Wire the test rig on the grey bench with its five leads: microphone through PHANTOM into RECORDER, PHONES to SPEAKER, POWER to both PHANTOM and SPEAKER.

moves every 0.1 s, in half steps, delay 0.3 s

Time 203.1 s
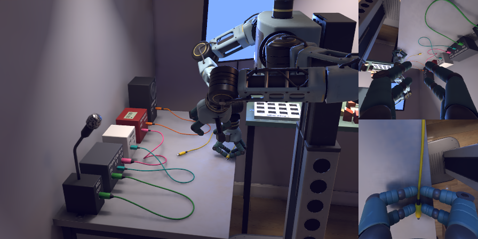C525 R544682560499600500594501467000t519493609i519510609m481513608r481488608e524596627 L516606473490574566401500485025t519521631i519480631m481480631r481521631e596560425

R502508502t500503497i500494496m500493497r500507497
Rt500505495i500490493m500489494r500511494
Rt500507495i500489492m500489493r500511493
hold
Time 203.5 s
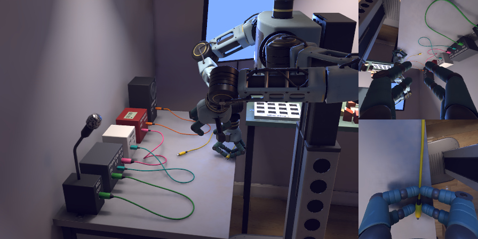C525 R544682560500600501594500467000t519495609i519509609m481513608r481488608e524596627 L516606473490574566401500485025t519521631i519480631m481480631r481521631e597560425

Ri500490493
hold
R502496502
R502482502
R502452502
R500416504t500505496i500491494m500493496r500507496
R488388515500506500500t500506496i500490493m500492495
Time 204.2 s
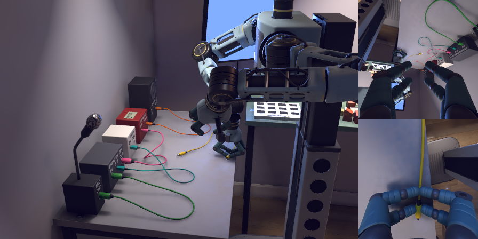C525 R544682560500600500594501467000t519496608i519508608m481511607r481490607e524596627 L515606473490574566401500485025t519521631i519480631m481480631r481521631e597560425

R474374534500516500500r500508495
R452382561500530500500
R429404589500546500500m500491494
R410434610500556500500i500489492
